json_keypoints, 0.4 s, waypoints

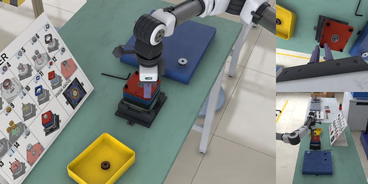R 669 278 124, 0 1 -100, 58 -81 -1, 17. Camera 203 979 1024, 39 -55 -73, -81 -59 1
{"arm": {"points": [668.9, 277.5, 244.0, 657.8, 293.3, 124.1, 679.4, 263.2, 123.9]}}

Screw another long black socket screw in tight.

{"arm": {"points": [669.2, 277.8, 241.4, 660.1, 283.9, 121.5, 676.9, 272.9, 121.3]}}
